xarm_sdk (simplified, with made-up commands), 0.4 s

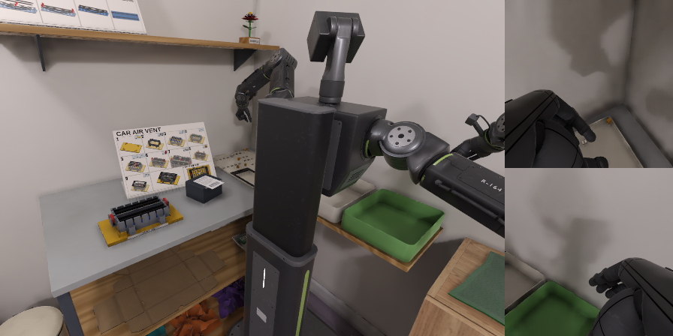R 324 -268 309, -11 51 -85, 98 18 -2, 81, tips 13 -10 103, 18 89 104, 3 90 105, -11 90 102, -24 88 86. L 353 689 245, 46 -21 -86, -9 -98 19, 10, tips 12 -23 104, 13 -55 105, 5 -37 63, -8 -34 56, -18 -33 50. Base. Camera -606 -403 578, 62 68 -40, 75 -66 4
right.set_servo_cartesian([324.3, -267.9, 308.9, -178.8, -31.5, 99.7])
right.set_gripper_position(850)
right.move_thumb(12.6, -10.3, 103.3)
right.move_index(17.7, 89.0, 104.3)
right.move_middle(3.3, 89.5, 105.3)
right.move_ring(-10.5, 89.9, 102.2)
right.move_little(-23.6, 87.9, 85.7)
left.set_servo_cartesian([353.3, 688.7, 245.4, 167.4, -28.2, 1.0])
left.set_gripper_position(105)
left.move_thumb(12.4, -23.4, 104.3)
left.move_index(13.0, -55.3, 105.2)
left.move_middle(5.4, -36.6, 62.6)
left.move_ring(-8.1, -34.0, 55.5)
left.move_little(-17.9, -32.8, 50.3)
base.move(0.0, 0.0, 0.0)

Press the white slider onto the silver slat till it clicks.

right.set_servo_cartesian([324.5, -267.5, 308.4, -178.8, -31.5, 99.7])
right.move_thumb(12.5, -10.3, 103.3)
right.move_index(17.8, 89.0, 104.3)
right.move_ring(-10.6, 89.9, 102.2)
left.set_servo_cartesian([326.3, 726.0, 163.0, 171.0, -12.8, 10.5])
left.move_thumb(13.1, -23.5, 104.5)
left.move_index(12.9, -55.7, 105.2)
left.move_middle(5.4, -36.6, 61.8)
left.move_ring(-8.1, -34.0, 55.6)
left.move_little(-17.5, -32.8, 49.8)
base.move(0.2, -0.1, 0.0)
